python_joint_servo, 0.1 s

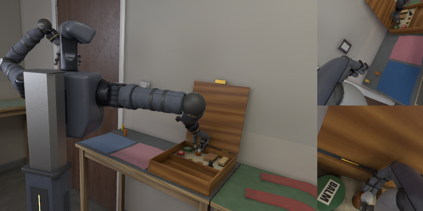R joints 80 105 -107 115 38 -49 77, 373 -578 58, 1 -4 -100, 74 -67 3, 17, tips 15 30 124, 24 62 125, 7 61 125, -10 43 56, -22 42 51. L joints 111 60 -46 119 -52 95 -162, 300 181 483, -1 -4 -100, -47 88 -3, 96, tips 15 12 123, 21 -106 124, 4 -106 125, -13 -107 122, -28 -104 102. Torso joints 698. Base. Camera -856 -607 564, 95 21 -22, 23 -97 6
right.servo_j([1.402, 1.825, -1.867, 2.000, 0.658, -0.862, 1.350])
right.gripper.move(0.017)
right.move_thumb(0.015, 0.030, 0.124)
right.move_index(0.024, 0.062, 0.125)
right.move_middle(0.007, 0.061, 0.125)
right.move_ring(-0.010, 0.043, 0.056)
right.move_little(-0.022, 0.042, 0.051)
left.servo_j([1.929, 1.049, -0.807, 2.075, -0.903, 1.662, -2.835])
left.gripper.move(0.096)
left.move_thumb(0.015, 0.012, 0.123)
left.move_index(0.021, -0.106, 0.124)
left.move_middle(0.004, -0.106, 0.125)
left.move_ring(-0.013, -0.107, 0.122)
left.move_little(-0.028, -0.104, 0.102)
torso.move(0.698)
base.move(0.000, 0.000, 0.000)

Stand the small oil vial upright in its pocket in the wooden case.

right.gripper.move(0.024)
right.move_thumb(0.015, 0.026, 0.124)
right.move_index(0.024, 0.066, 0.125)
right.move_middle(0.007, 0.065, 0.125)
right.move_little(-0.021, 0.042, 0.051)
